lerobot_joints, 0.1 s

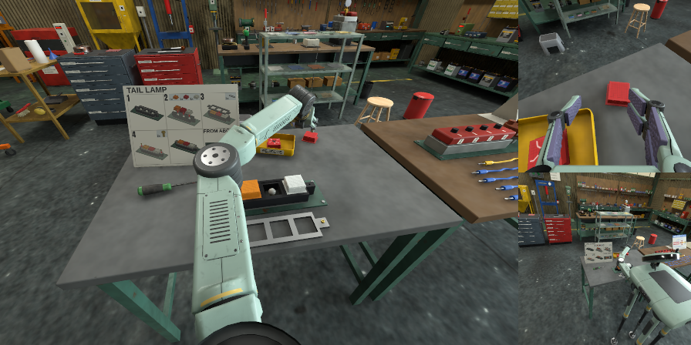R joints -12 97 85 60 107 55 -28, 1004 -287 97, 65 -32 -69, -44 -90 0, 75. Torso joints 615. Base. Head -7 40. Camera 241 -10 494, 76 -9 -64, -11 -99 0
{"j1.pos": -11.5, "j2.pos": 96.5, "j3.pos": 85.0, "j4.pos": 59.9, "j5.pos": 106.9, "j6.pos": 55.1, "j7.pos": -27.7, "grip.pos": 63, "t1.pos": 614.6, "forward.pos": 0.0, "left.pos": 0.0, "turn_left.pos": 0.0, "pan.pos": -6.6, "tilt.pos": 40.1}

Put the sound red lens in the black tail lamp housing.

{"j1.pos": -5.9, "j2.pos": 94.7, "j3.pos": 83.9, "j4.pos": 51.6, "j5.pos": 103.6, "j6.pos": 52.4, "j7.pos": -18.0, "grip.pos": 63, "t1.pos": 614.5, "forward.pos": 0.0, "left.pos": 0.0, "turn_left.pos": 0.0, "pan.pos": -6.5, "tilt.pos": 40.1}
